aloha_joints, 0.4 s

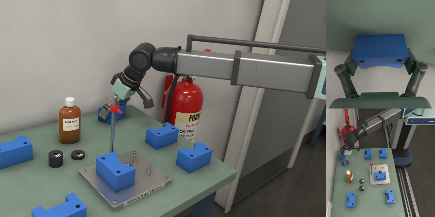R joints 56 86 171 134 -6 -61 15, 510 -724 27, 15 -40 -90, 93 36 0, 84. Torso joints 651. Camera 1034 25 472, -65 -64 -42, -74 67 13
[0.979, 1.494, 0.171, 0.134, -0.112, -1.067, 0.259, 0.87, 0.651]

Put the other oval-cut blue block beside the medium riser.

[0.940, 1.564, 0.152, 0.116, -0.052, -1.127, 0.117, 0.74, 0.651]
